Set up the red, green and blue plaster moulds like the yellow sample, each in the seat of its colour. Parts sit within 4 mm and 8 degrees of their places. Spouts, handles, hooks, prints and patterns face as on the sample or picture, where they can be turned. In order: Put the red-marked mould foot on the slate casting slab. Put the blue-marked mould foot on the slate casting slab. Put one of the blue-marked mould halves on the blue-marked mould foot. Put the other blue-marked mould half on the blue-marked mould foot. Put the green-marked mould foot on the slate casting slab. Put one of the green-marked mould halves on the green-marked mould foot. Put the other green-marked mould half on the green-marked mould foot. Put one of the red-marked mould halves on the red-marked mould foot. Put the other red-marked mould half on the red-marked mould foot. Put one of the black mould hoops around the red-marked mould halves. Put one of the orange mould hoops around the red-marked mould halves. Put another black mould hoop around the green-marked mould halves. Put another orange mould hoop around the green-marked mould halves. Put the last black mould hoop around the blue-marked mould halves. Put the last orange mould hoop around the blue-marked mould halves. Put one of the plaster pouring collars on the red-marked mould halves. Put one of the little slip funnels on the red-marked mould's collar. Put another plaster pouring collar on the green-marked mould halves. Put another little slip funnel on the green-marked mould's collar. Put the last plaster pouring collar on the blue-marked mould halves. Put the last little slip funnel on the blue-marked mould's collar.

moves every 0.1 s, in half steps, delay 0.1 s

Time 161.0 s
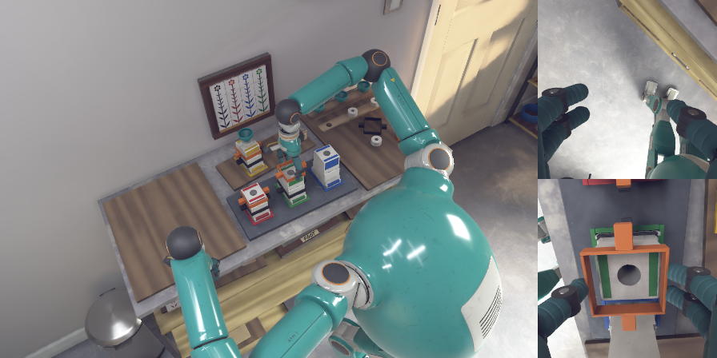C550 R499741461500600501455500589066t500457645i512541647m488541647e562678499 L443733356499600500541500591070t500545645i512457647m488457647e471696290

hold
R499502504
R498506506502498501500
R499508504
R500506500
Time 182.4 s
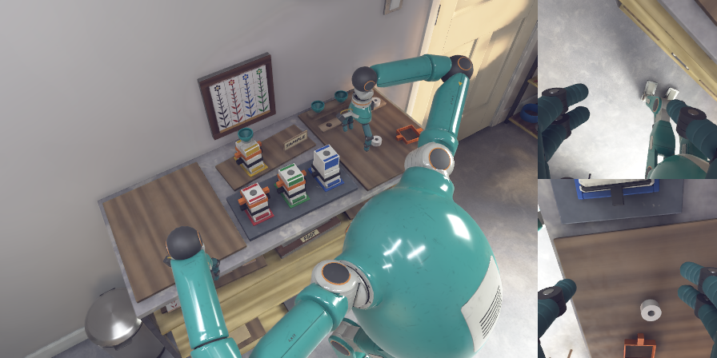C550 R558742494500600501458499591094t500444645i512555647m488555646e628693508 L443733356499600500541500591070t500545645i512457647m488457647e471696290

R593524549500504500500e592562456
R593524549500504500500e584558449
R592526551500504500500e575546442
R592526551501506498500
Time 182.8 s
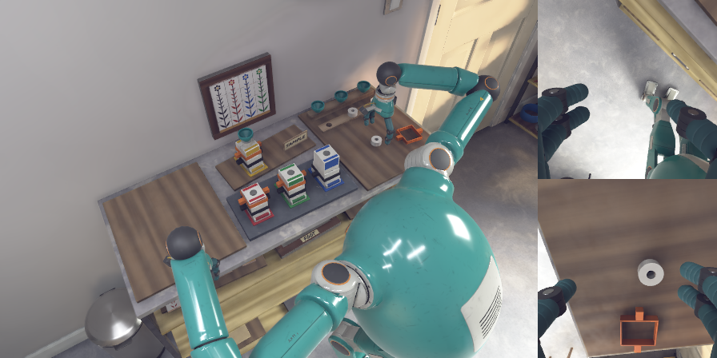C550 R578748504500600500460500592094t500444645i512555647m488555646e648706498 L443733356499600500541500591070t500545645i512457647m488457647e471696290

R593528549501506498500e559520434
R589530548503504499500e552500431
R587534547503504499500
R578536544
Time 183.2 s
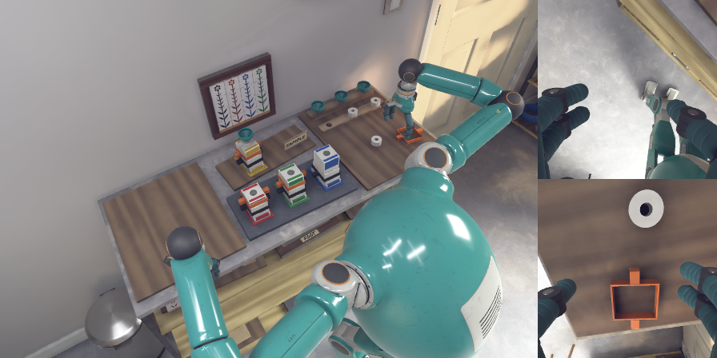C550 R600755516500600501464499593094t500444645i512555647m488555646e664710480 L443733356499600500541500591070t500545645i512457647m488457647e471696290

R564538535500504500500
R545536524
R527536514
R513530506
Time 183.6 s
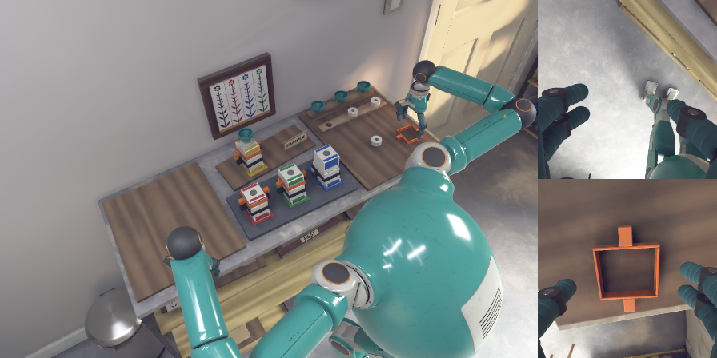C550 R610763522500600500466500594094t500444645i512555647m488555646e667711474 L443733356499600500541500591070t500545645i512457647m488457647e471696290

hold
hold
hold
hold
R498512499t500503500i500497500m500497500e499508502
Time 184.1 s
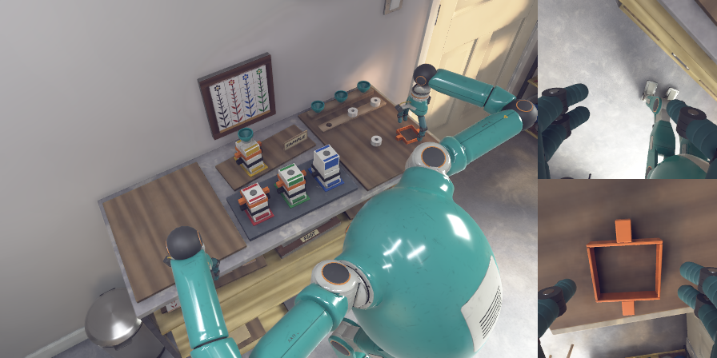C550 R611765522500600500466500594094t500444645i512555647m488555646e667711474 L443733356499600500541500591070t500545645i512457647m488457647e471696290

R498526499501500498500t500505501i500496501m500495501e499508502
R498528499t500502500i500498500m500498500
R498520499t500506500i500495500m500494500
R500510500t500499500i500500499m500501500
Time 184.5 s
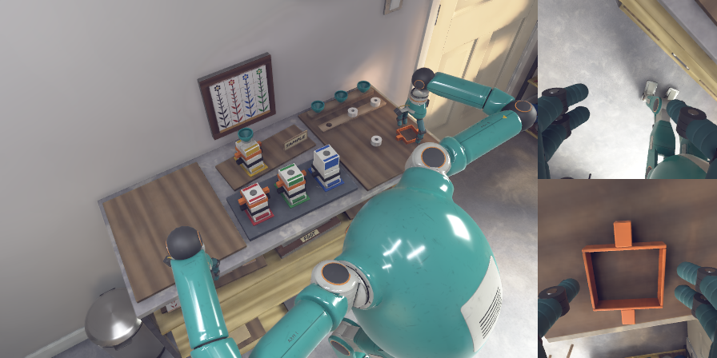C550 R610769522501600501466500594087t500447646i512552647m488552647e667712474 L443733356499600500541500591070t500545645i512457647m488457647e471696290

R500504500t500505500i500496500m500496500
Rt500497500i500502500m500502500
Rt500498500m500502500
Rt500502500i500496500m500496500
Rt500505500i500496500
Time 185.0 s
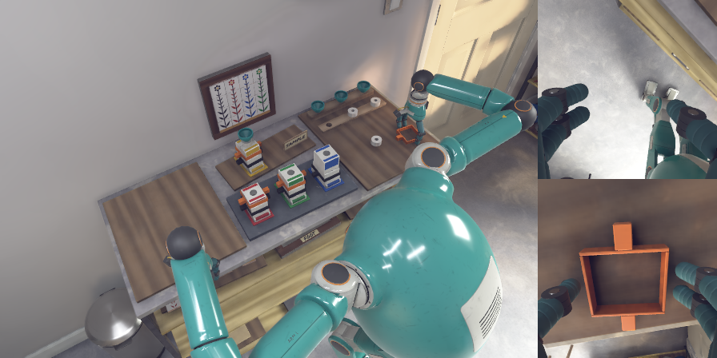C550 R610770522501600501466500594086t500448646i512551647m488550647e667712474 L443733356499600500541500591070t500545645i512457647m488457647e471696290

hold
Rt500504500i500496500m500495500
Rt500502500i500496500m500495500
Ri500496500m500495500
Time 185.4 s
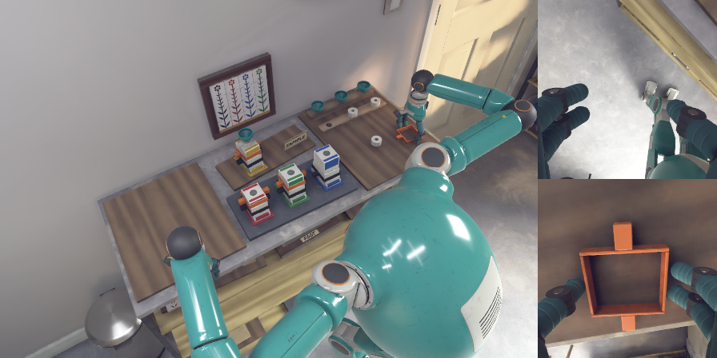C550 R610770522501600501466500594075t500453646i512546647m488545647e667712474 L443733356499600500541500591070t500545645i512457647m488457647e471696290

Rt500502500i500495500m500495500
Rt500503500i500495500m500495500
Rt500499500i500495500m500500499
Ri500495500m500501500
Rt500506500i500497500m500496500
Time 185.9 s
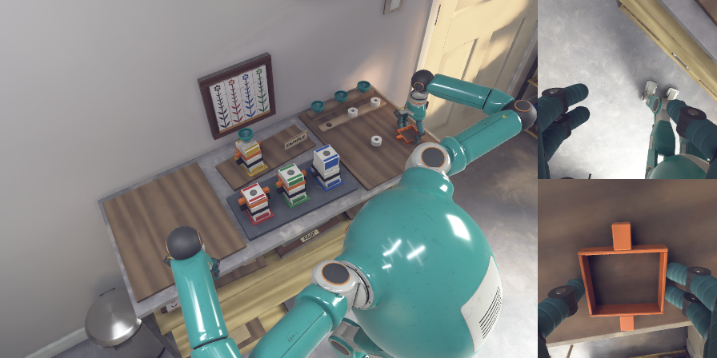C550 R610770522501600501466500594071t500453646i512541647m488541646e667712474 L443733356499600500541500591070t500545645i512457647m488457647e471696290

Rt500517498i500491498m500488499
Rt500526496i500484497m500481497
Rt500526495i500481497m500481497
Rt500527495i500479497m500479497
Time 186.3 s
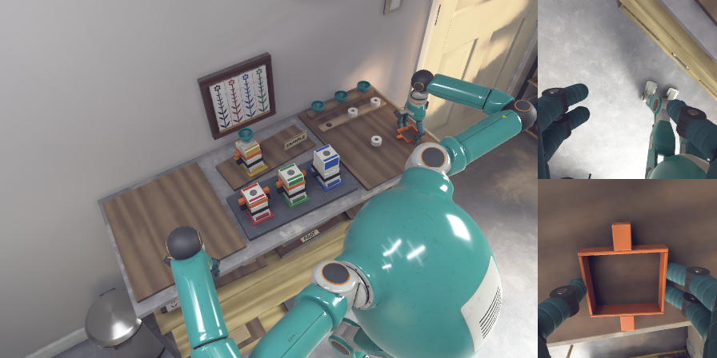C550 R610770522501600501466500594067t500456645i512540646m488540646e667712474 L443733356499600500541500591070t500545645i512457647m488457647e471696290

hold
R500496500
R498488499
R495476496
R482464490
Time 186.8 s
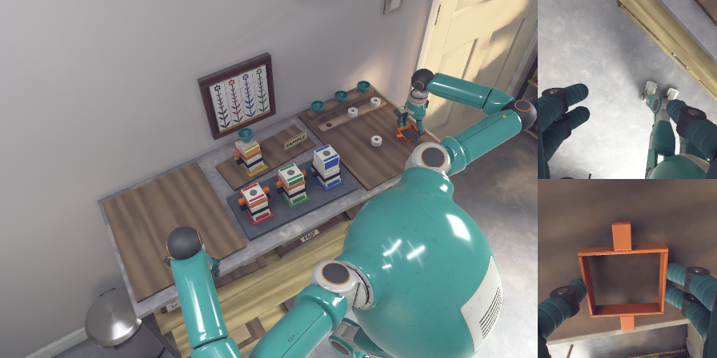C550 R610768522501600501466499594066t500456645i512540647m488540647e667712474 L443733356499600500541500591070t500545645i512457647m488457647e471696290

R466456482500498500500
R446452473e482496532
R430450463499496502500e475494542
R422452458e468484548
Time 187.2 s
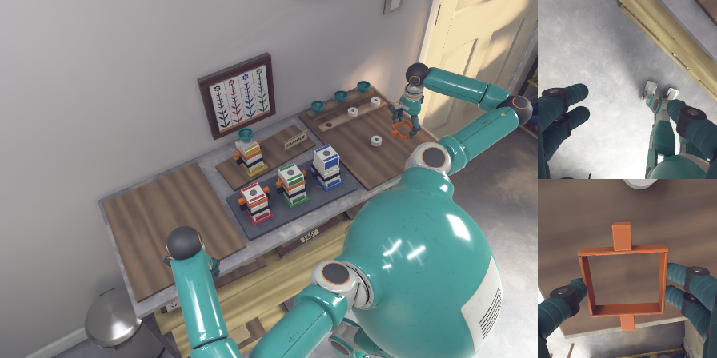C550 R601759517501600501465499594066t500456645i512540647m488540647e665711478 L443733356499600500541500591070t500545645i512457647m488457647e471696290

R416454454498496499500e459478558
R413456453498496499500e446474564
R413458453500496500500e440472564
R413460453500496500500
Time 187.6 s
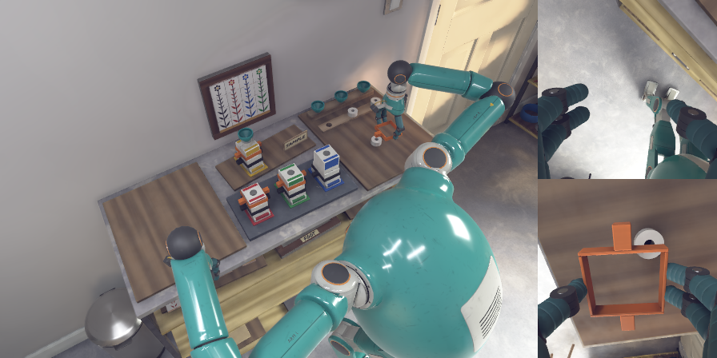C550 R583749507501600501462499592066t500456645i512540647m488540647e656706490 L443733356499600500541500591070t500545645i512457647m488457647e471696290

R413460453497494501500
R411460452497494501500
R411460452
R411462450500496500500
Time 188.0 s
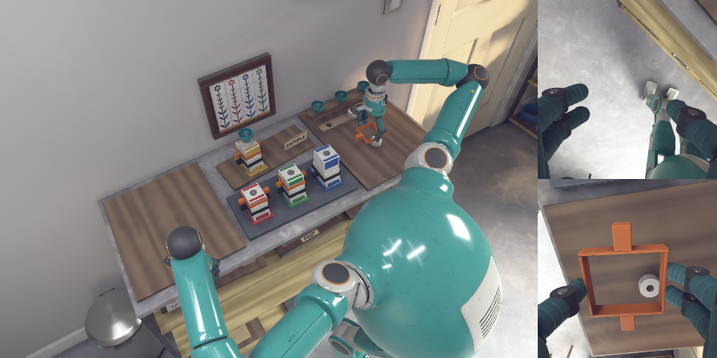C550 R562739496501600501458499591066t500456645i512540647m488540647e634697506 L443733356499600500541500591070t500545645i512457647m488457647e471696290

R413464451
R415466453499496502500e399460522
R415470453499496502500e402458513
R422480458499496502500e409464504
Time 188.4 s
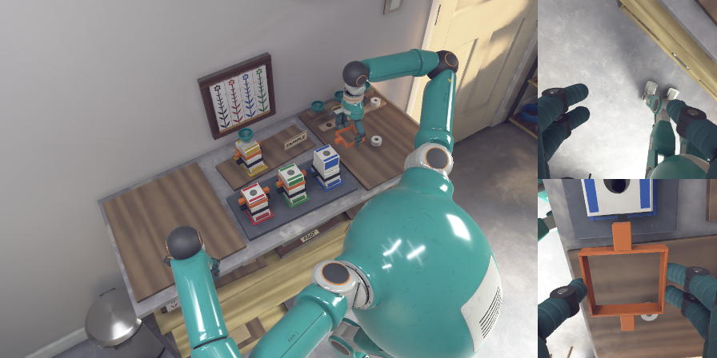C550 R546732487501600501456499590066t500456645i512540647m488540647e617690511 L443733356499600500541500591070t500545645i512457647m488457647e471696290

R432490464
R447500471500498500500
R457510477
R470522483499498502500
